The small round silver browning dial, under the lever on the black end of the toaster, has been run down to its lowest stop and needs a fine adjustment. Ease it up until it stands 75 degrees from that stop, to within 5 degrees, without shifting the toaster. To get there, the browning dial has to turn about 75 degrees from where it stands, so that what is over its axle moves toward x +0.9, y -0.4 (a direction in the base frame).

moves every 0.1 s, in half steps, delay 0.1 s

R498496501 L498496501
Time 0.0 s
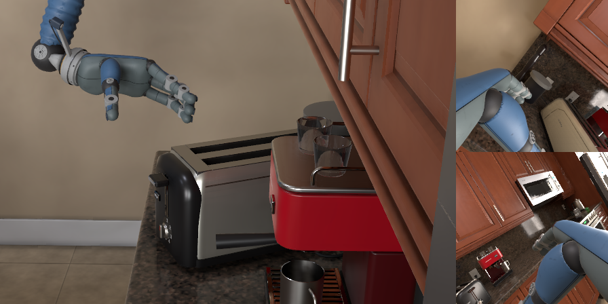C523 R333632510589532532541470414153t526483696i537667699m507668700r478668694e202538497 L463639646545534417412501452154t526517696i537333699m507332700r478331694e423526720

Li499500500m500503500
Li496500500m500531498r500517502
Li493500499m501569477r500566490
R496498501 Li491500499m503586440r502594454
Lm503563433r504580417
Lm503527452r504537426
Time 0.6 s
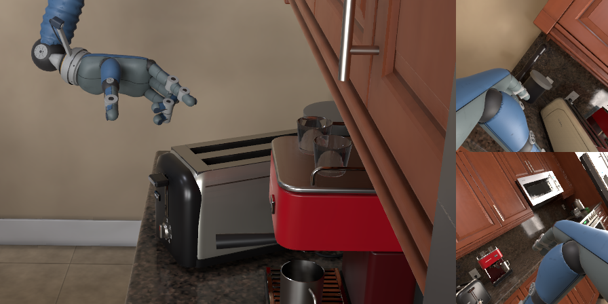C523 R333632510589532532541470414153t526483696i537667699m507668700r478668694e202538497 L463639646545534417412501452117t526517696i529333698m509416658r479416666e422526720

Lm501506481
Lm500502490r500500488
Lm500500492
hold
hold
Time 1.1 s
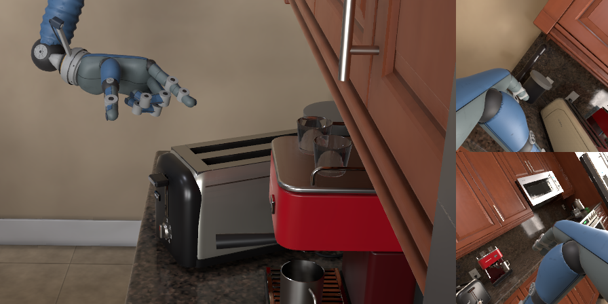C523 R333632510589532532541470414153t526483696i537667699m507668700r478668694e202538497 L463639646545534417412501452110t526518696i527333697m510430621r481436607e422526720

hold
L501506491505500496500t500496501i500512502
L505514479512500493500t500489502i500519502
L511526460521500488500i500517501
L513534442529500485500t500486500i500513500
L512538428537500480500t500489500i500513500
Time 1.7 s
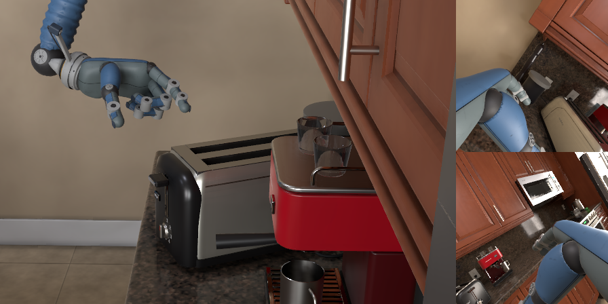C523 R333632510589532531541470414153t526483696i537667699m507668700r478668694e202538497 L465642643547537420412508453090t527507698i527352699m511430620r481436607e424528715

L507538419543500478500t500490499i500514500
L499534415547500477500t500488500i500513500
L491530412547500477500t500488500i500513500
L483524413547500477500t500488500i500512494
L477520415549502476500t500489500i501512488
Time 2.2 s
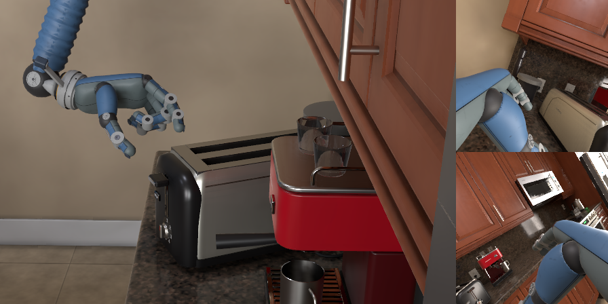C523 R333632510589532531541470414153t526483696i537667699m507668700r478668694e202538497 L466650628554551433416534458061t527488698i527373699m511430619r481436607e427534690

L472514417549502476500t500489500i503512480
L468508418549502476500t500489497i503511485
L464504419549502476500t501490492i503510491
L461500421549500476500t502490485i502509498
L459494421548500474500t502490481i501505500
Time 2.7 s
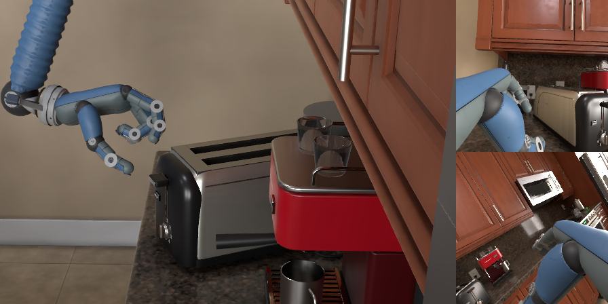C523 R333632510589532531541470414153t526483696i537667699m507668700r478668694e202538497 L462653613563561451423558474034t528471693i531393678m511430619r481436607e421537662

L457492422548500474500t501488485i500504500
L456490425546502475500t501490493
L456488427547502477500t500491498
L456486427547502477500t500494500
L459484428549500476500t500505502i500502499
